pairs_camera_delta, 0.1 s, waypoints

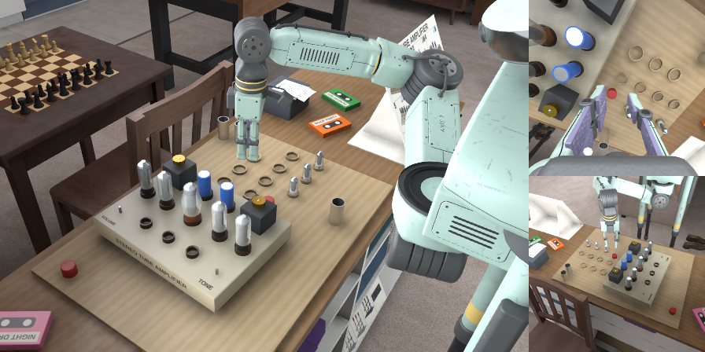R -33 -65 1067, -4 78 63, 12 -62 78, 33. Base. Camera 785, 4 -78 -62

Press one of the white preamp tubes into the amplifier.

position x=+72 y=+12 z=+31 rotation rx=-0.3 ry=-0.3 rz=-0.6 | base forward=+0 left=+0 turn_left=+0.0
